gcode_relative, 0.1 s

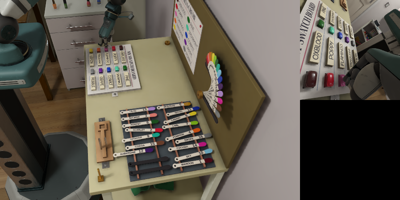R 363 306 835, -15 7 -99, -53 -85 2, 0, tips 21 44 80, 18 46 124, 6 44 75. Base. Camera 445 -781 1633, 9 66 -75, 99 -12 2

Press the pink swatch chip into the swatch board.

G91 G1 X-0.3 Y0.3 Z-3.2
